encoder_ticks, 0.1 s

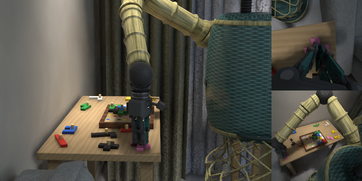R joints 122 -12 63 106 -63 -52 -53, 461 311 36, 0 0 -100, 43 90 0, 7. Torso joints 498. Camera 407 1597 502, 5 -97 -22, -100 -5 0
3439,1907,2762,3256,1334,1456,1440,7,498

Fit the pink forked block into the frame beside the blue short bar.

3437,1908,2762,3255,1336,1456,1438,0,498
